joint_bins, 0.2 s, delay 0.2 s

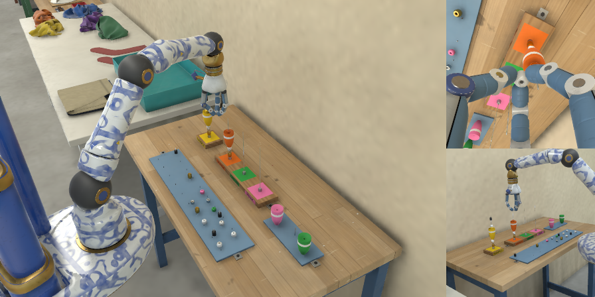R joints -7 35 1 66 0 79 30, 602 68 233, 0 0 -100, 93 -38 0, 10, tips 0 -13 146, 12 7 146, -11 6 146. Torso joints 513. Base. Camera -287 -910 979, 56 60 -57, 71 -71 -5

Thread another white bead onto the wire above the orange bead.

130 132 128 122 128 131 126 0 128 128 128 128 128 128 128 128 128 128 128 128 128
